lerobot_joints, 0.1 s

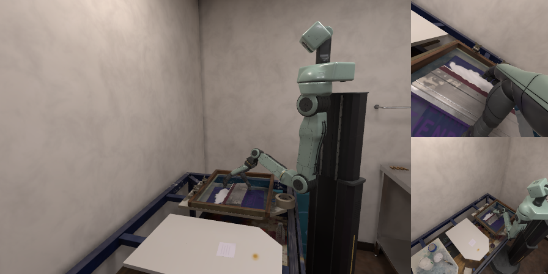R joints 83 -1 112 27 -83 -33, 244 -415 54, 10 8 -99, 71 -71 1, 115, tips 20 -26 140, 27 139 140, 5 141 140, -16 140 137. Torso joints 808. Camera 1008 742 671, -42 -89 -19, -90 44 -4
{"j1.pos": 83.4, "j2.pos": -1.4, "j3.pos": 111.7, "j4.pos": 27.3, "j5.pos": -83.0, "j6.pos": -32.6, "grip.pos": 100, "thumb_x.pos": 20.0, "thumb_y.pos": -26.4, "thumb_z.pos": 139.7, "index_x.pos": 26.9, "index_y.pos": 139.1, "index_z.pos": 140.1, "middle_x.pos": 5.1, "middle_y.pos": 140.6, "middle_z.pos": 140.1, "ring_x.pos": -16.5, "ring_y.pos": 139.7, "ring_z.pos": 137.3, "t1.pos": 807.6}

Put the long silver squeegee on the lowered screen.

{"j1.pos": 84.7, "j2.pos": -1.8, "j3.pos": 117.2, "j4.pos": 29.6, "j5.pos": -85.0, "j6.pos": -31.4, "grip.pos": 100, "thumb_x.pos": 19.4, "thumb_y.pos": -27.3, "thumb_z.pos": 139.4, "index_x.pos": 26.9, "index_y.pos": 139.7, "index_z.pos": 139.7, "middle_x.pos": 5.1, "middle_y.pos": 139.9, "middle_z.pos": 141.6, "ring_x.pos": -16.4, "ring_y.pos": 139.4, "ring_z.pos": 137.2, "t1.pos": 807.6}
